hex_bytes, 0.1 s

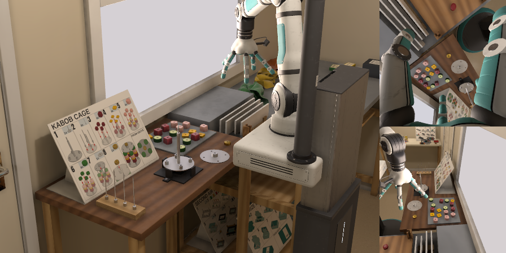R 220 763 2259, 0 100 0, -55 0 -84, 158, tips 0 -90 147, 112 -37 130, 53 73 147, -53 73 147, -112 -37 130. Base. Camera 1918, 0 41 91, 100 0 0

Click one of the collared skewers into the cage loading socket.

7F98DE8017FE8027CC10480082D8018008008007E27DA80181E7DA801800800800800800800
